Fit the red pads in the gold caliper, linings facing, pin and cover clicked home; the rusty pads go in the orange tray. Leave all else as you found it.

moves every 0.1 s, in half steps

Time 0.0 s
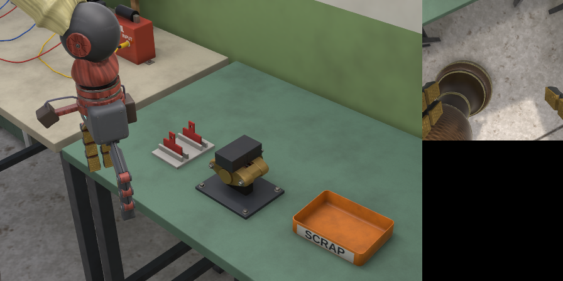C533 R453664462499600500541500409132e371534483

R498496500500500500460
R504498512500498500460
R514500526500496500460
R529504548500494500500
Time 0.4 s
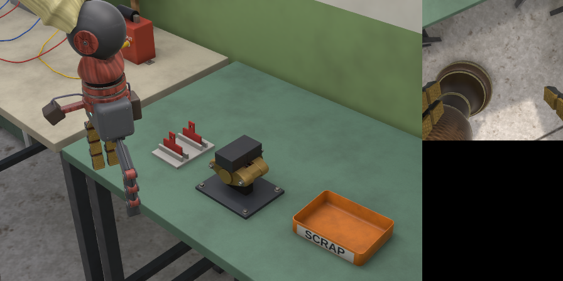C533 R456664466499600500542500409127e372534484

R544508568500490498460
R555512585500488498460
R559512591502488498460
R560512593502488500465
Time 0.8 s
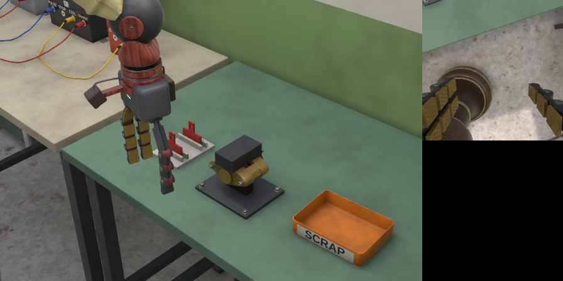C533 R468668484499600499550500413093e381537488

R557510591502486500500
R557510591502486498500
R558512593502488498500
R560512593502488498500
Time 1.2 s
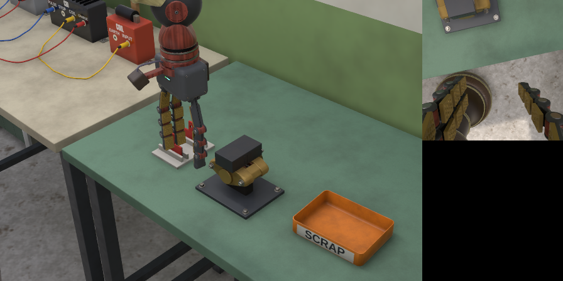C533 R480670501499600499557500418072e393543495

R560512593502486498500
R559512591502486498500
R559512591502486498500
R559512587502488498500
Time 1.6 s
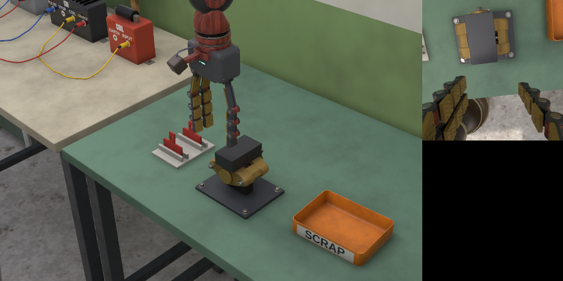C533 R495674523499600499566500425072e404551504

R556512583502488498500
R544520567502490498500
R526532543502494498500
R513538520
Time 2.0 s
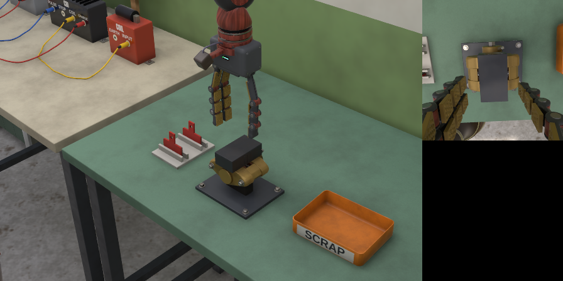C533 R503679535499600499570500429072e413559511

R503536506
R500524498
hold
R498500498
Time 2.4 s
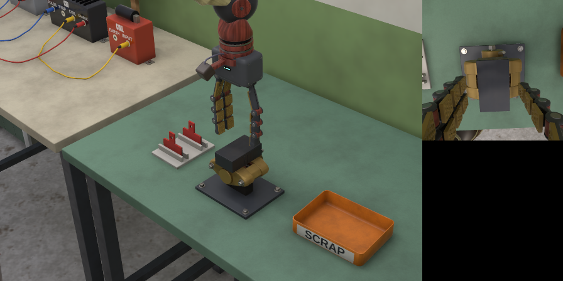C533 R504685536500600500570499429072e416562512

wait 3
R498496498
R495494497
hold
hold
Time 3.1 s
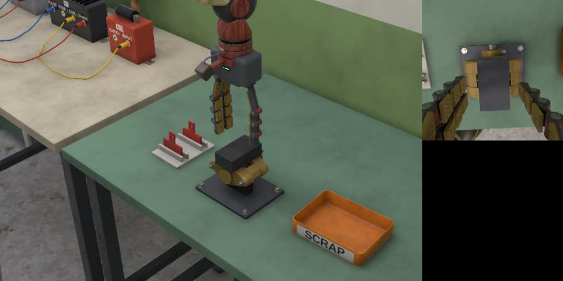C533 R504684536500600500570499429072e415562512

hold
hold
R497506494
R495516491
R495528493
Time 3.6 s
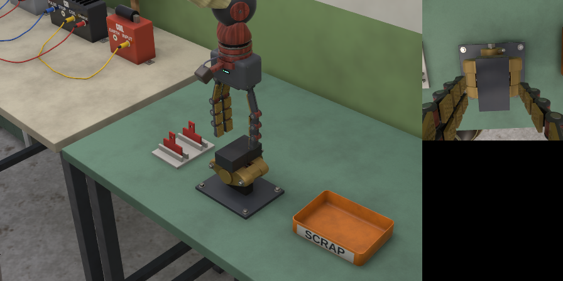C533 R504687535500600500570500429072e416562512

R497532496
R498532498
R498524498
R498512500
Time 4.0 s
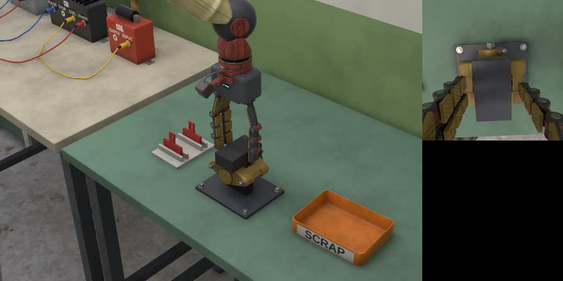C533 R504694535500600500570500429072e418565512

hold
hold
R498496498500500500460
R498496498500500500460
R498496498500500500460
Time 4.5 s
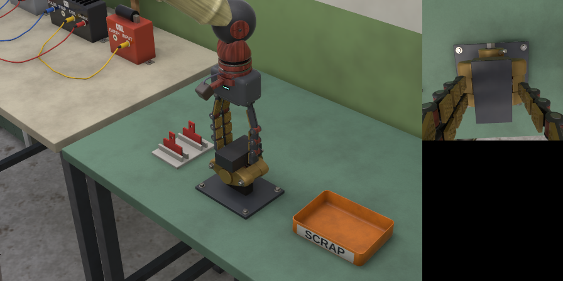C533 R503694535500600500570499429072e418566512

hold
hold
R498498498500500500460
R498498498500500500460
